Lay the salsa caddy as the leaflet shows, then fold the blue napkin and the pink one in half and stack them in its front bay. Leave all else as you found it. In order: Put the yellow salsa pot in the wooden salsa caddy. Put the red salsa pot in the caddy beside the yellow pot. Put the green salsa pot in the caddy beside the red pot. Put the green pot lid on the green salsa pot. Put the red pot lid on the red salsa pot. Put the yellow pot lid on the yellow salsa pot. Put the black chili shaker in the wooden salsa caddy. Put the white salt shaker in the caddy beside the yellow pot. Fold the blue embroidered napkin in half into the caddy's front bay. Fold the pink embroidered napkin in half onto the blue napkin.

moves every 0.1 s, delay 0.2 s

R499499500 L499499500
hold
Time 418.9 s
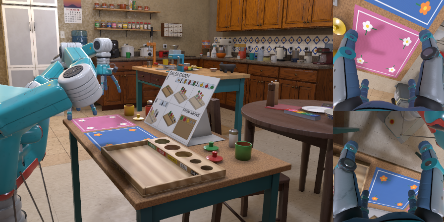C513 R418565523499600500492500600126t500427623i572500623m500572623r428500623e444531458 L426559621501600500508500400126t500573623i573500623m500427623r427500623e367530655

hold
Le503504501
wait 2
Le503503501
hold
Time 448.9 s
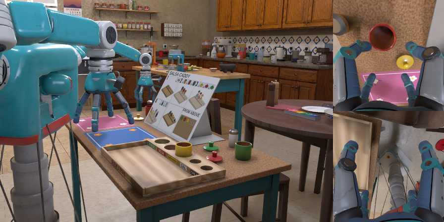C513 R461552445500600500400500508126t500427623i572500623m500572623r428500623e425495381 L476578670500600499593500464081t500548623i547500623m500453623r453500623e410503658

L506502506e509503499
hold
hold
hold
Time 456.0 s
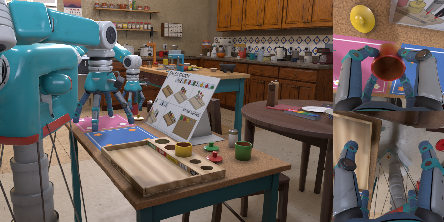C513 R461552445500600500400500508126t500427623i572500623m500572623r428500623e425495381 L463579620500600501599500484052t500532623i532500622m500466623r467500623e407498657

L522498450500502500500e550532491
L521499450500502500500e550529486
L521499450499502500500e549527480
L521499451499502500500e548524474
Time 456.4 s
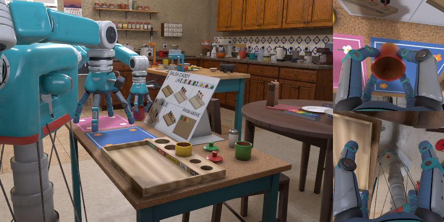C513 R461552445500600500400500508126t500427623i572500623m500572623r428500623e425494381 L472579599500600501598500481052t500532623i532500622m500466623r467500623e428512654

L522499451500502499500
L522498450500503499500
L521498450
L521499450500502500500
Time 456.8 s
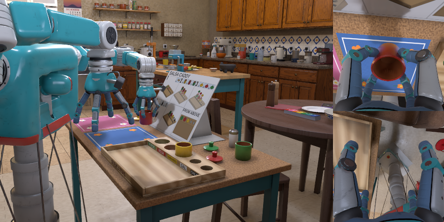C513 R461552445500600500400500508126t500427623i572500623m500572623r428500623e425495381 L482579577500600501597500478052t500532623i532500622m500466623r467500623e448522641

L521499450500502499500
L521499451500502499500
L521498451500502500500
L521499450500502500500
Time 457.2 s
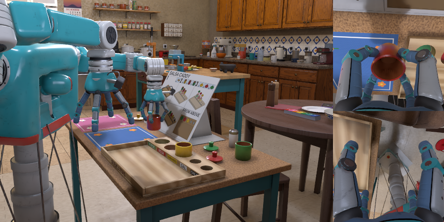C513 R461552445500600500400500508126t500427623i572500623m500572623r428500623e425495381 L492579556500600501597500475052t500532623i532500622m500466623r467500623e463527622

L521499450
L521499450499501499500
L519499454499501499500
L516500462500501499500
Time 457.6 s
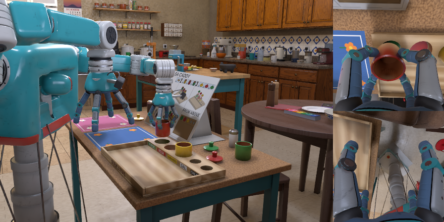C513 R461552445500600500400500508126t500427623i572500623m500572623r428500623e425495381 L501579534500600501596500473052t500532623i532500622m500466623r467500623e472528600

L512501472
L508503481
L504503489
hold
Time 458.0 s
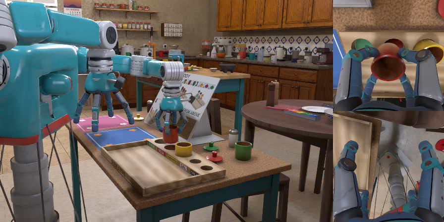C513 R461552445500600500400500508126t500427623i572500623m500572623r428500623e425495381 L507580521500600501596500472052t500532623i532500622m500466623r467500623e474528585

hold
hold
hold
hold
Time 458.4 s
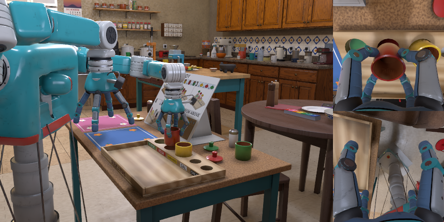C513 R461552445500600500400500508126t500427623i572500623m500572623r428500623e425495381 L508581520500600501596500472052t500532623i532500622m500466623r467500623e474528584

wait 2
L500503501500500501500i484499495m499518495r517499495
L500508501499500502500i484499495m499518495r517499495
L500508501i484499495m499518495r517499495
L500505500i484499495m499517495r517499495
L499505500i484499495m499517495r517499495
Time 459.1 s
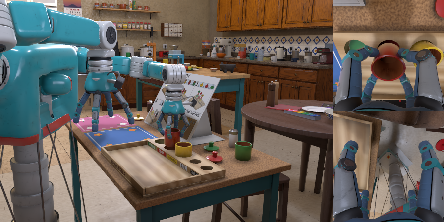C513 R461552445500600500400500508126t500427623i572500623m500572623r428500623e425495381 L508583520499600500596501472052t500532623i532500622m500466623r467500623e474530584

L499506500i484499495m499517495r517499495
L499507501i484499495m499518495r517499495
L499507500i484499495m499518495r517499495
L499506500i484499495m499517495r517499495
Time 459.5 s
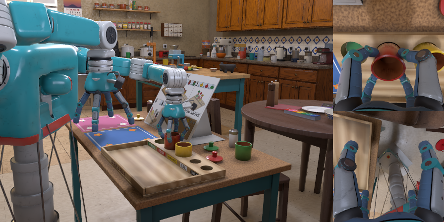C513 R461552445500600500400500508126t500427623i572500623m500572623r428500623e425495381 L508586520498600500596501472052t500532623i532500622m500466623r467500623e473531584

L499505500i484499495m499517495r517499495
L499503500i484498495m499517495r517498495
Li484498495m499518495r517498495
Li484498495m499518495r517498495
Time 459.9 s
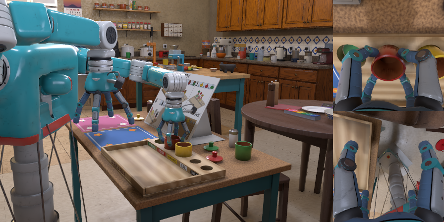C513 R461552445500600500400500508126t500427623i572500623m500572623r428500623e425495381 L508590520499600500596501472052t500532623i532500622m500466623r467500623e473533584

Li484498495m499518495r517498495
Lt500491498i488499497m499513497r513499497
Lt500497499i496500499m500505499r504500499
Lt500501500i501500500m500499500r499500500
Lt500502500i502500500m500498500r498500500
Lt500503500i503500500m500497500r497500500
Lt500504500i504500500m500496500r496500500
Lt500510500i510500500m500490500r490500500
Lm500493500r492500500
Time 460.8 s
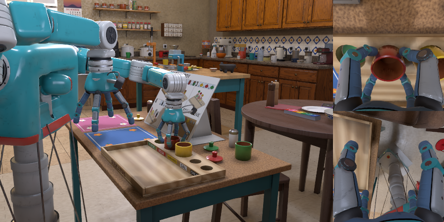C513 R461552445500600500400500508126t500427623i572500623m500572623r428500623e425495381 L508590520499600500596501472060t500536623i536500623m500463623r463500623e473533584

Lm500495500
hold
L499497500t500501500
L499489500
L500479500
